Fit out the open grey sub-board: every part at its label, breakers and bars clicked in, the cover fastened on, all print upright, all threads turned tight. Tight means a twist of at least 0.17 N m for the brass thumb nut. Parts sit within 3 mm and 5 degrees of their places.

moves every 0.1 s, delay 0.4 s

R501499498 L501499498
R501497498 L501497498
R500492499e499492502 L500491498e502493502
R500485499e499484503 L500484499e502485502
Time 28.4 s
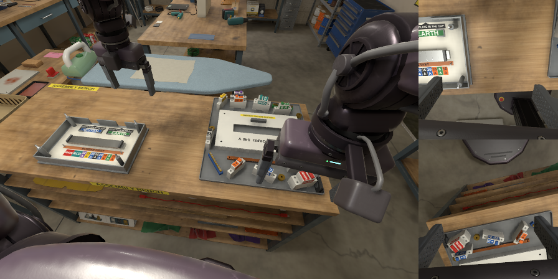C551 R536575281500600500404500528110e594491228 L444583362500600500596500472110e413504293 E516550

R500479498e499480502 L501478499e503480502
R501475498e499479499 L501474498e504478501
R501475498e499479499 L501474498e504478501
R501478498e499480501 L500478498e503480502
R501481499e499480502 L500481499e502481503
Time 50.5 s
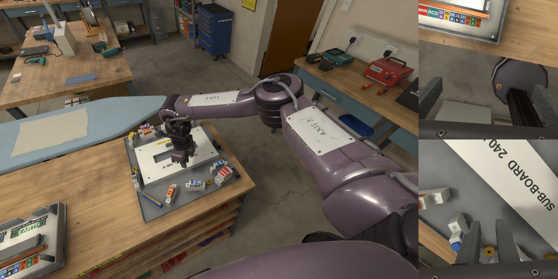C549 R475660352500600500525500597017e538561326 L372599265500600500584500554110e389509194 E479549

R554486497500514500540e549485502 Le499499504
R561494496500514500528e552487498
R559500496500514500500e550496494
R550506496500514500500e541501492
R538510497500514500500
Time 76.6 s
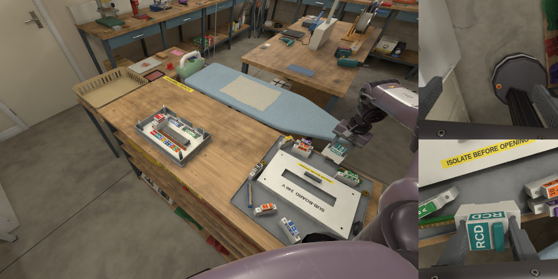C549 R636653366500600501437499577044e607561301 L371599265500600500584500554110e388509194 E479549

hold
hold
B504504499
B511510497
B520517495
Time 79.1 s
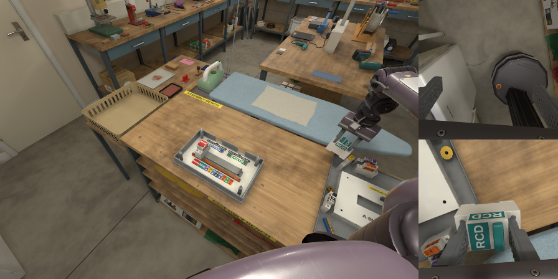C549 R637645365500600500437500577044e611557297 L372599264500600500584500554110e390509192 E479549

hold
hold
hold
hold
hold
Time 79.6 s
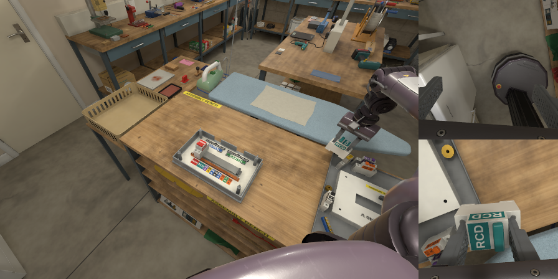C549 R635646366500600500437500577044e608557299 L371599265500600500584500554110e388509194 E479549

R487489499500490500500
R471481501500481500500
R454483502500478500500
R443489502500478500500
R437493503500477500500
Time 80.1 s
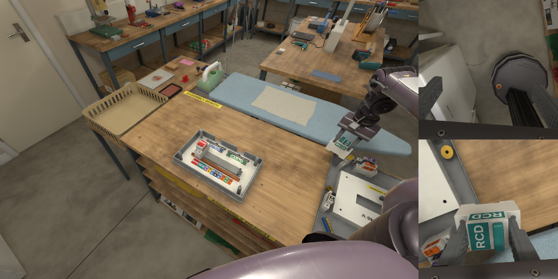C549 R635645365500600500435500576044e609557299 L371599265500600500584500554110e388509194 E479549

R436497503500477500500
R436499503500478500500
R437499503500478501500e486497518 Le499500503
R437498504500478501500e482493521
R436498504500478500500e477488524
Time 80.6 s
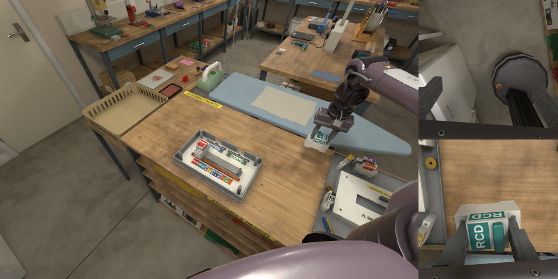C549 R607639368500600500409500542044e612555296 L371599265500600500584500554110e388509194 E479549

R436499503500478500500e472484526
R437498503500478500500e469487526
R438497503500478500500
R437498503500478500500e460492526
R437499503500478500500e455491525
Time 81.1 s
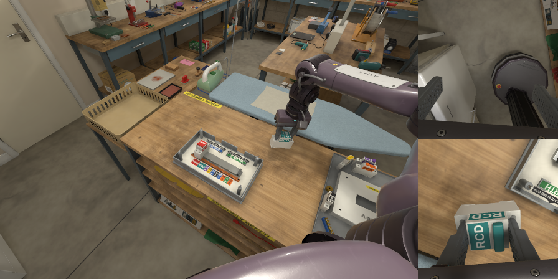C549 R572640371500600500400500500044e604553305 L371599265500600500584500554110e388509194 E479549

R438498504500478501500e453493522
R438499504500478501500e451498519
R438501503501478500500e447499516
R440505503501478500500
R447509503500478500500
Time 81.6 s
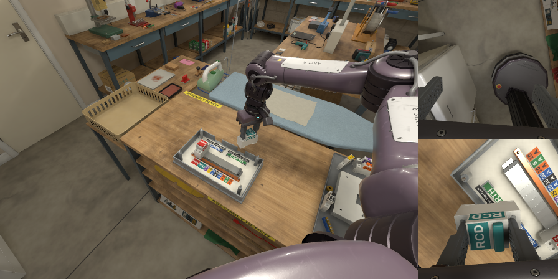C549 R533639373500600500411500454044e580546321 L371599265500600500584500554110e389509194 E479549

R462519502500480500500
R479529500501484501500
R494535500501491501500
R502537500
R503530499
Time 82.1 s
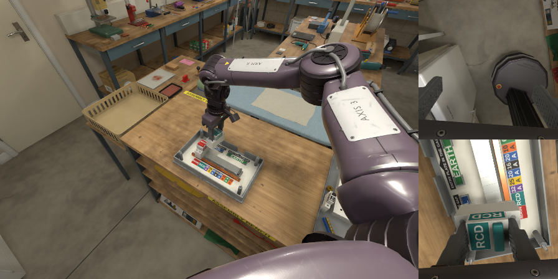C549 R505643376501600499435500424044e557547326 L372599265500600500584500554110e389509193 E479549

R501519499500500500500
R501508499
R501501498
hold
hold
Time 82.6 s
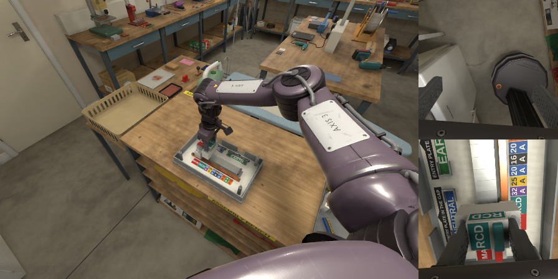C549 R501661376500600500444500417044e548557327 L372599265500600500584500554110e389509193 E479549

hold
hold
R502499500
R503500500
hold
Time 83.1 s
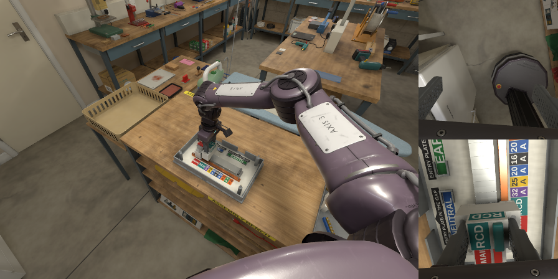C549 R501663376500600500444500417044e547559327 L372599265500600500584500554110e389509193 E479549

hold
R502499499
R499503501
R496508502500500501500
R497509501
R500507500
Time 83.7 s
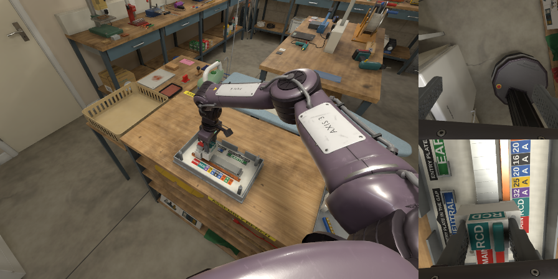C549 R502663376500600500444500417044e547559327 L372599265500600500584500554110e389509193 E479549

R500503498
R500500497
hold
R501499498
R501501498
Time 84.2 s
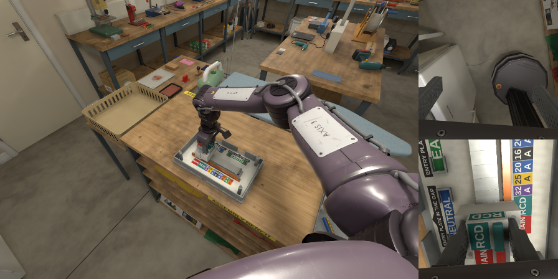C549 R500667377500600500444500417044e544562326 L372599265500600500584500554110e389509193 E479549

R502502499
hold
R502500499
hold
hold
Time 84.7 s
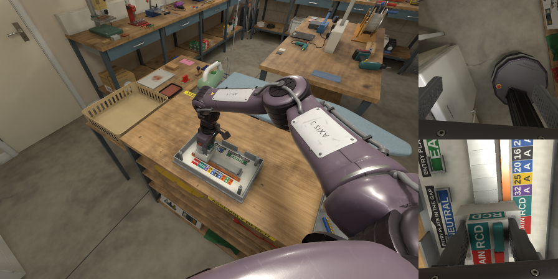C549 R500668377500600501444500417044e543563326 L372599265500600500584500554110e389509193 E479549

R502505499
R502510499
R502513499
R502515499
R502516499
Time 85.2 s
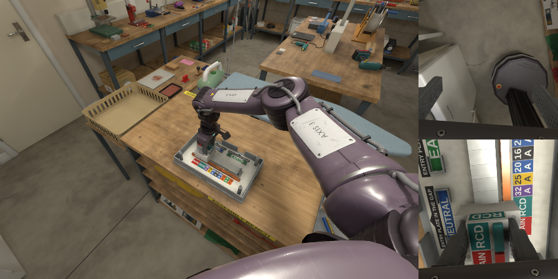C549 R500668377500600500444500417044e543563326 L372599265500600500584500554110e389509194 E479549

R502514498
R502508498
R502502498
R502499498
R502497498
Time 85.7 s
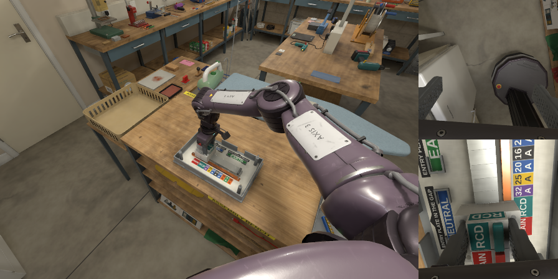C549 R500669379500600500444500417044e541565328 L372599266500600500584500554110e389509196 E479549

R502496498
hold
hold
hold
R501497498500500500510
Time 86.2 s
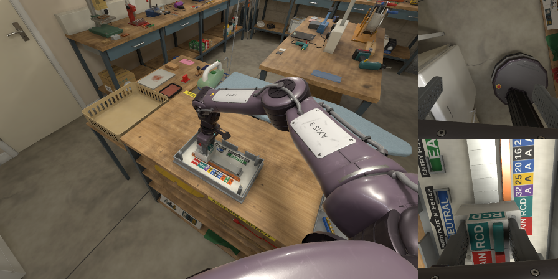C549 R500668377500600500444500417044e543563326 L372599265500600500584500554110e389508194 E479549

hold
hold
R502497498
hold
hold
hold
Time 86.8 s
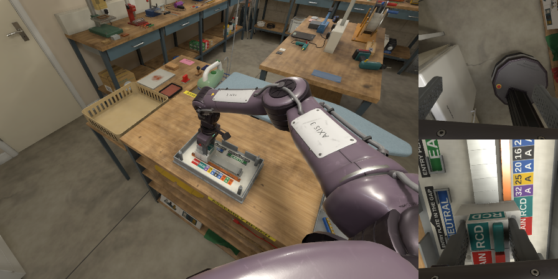C549 R500668377500600500444500417048e544563326 L372599264500600500584500554110e389509193 E479549

hold
hold
hold
hold
R501489499
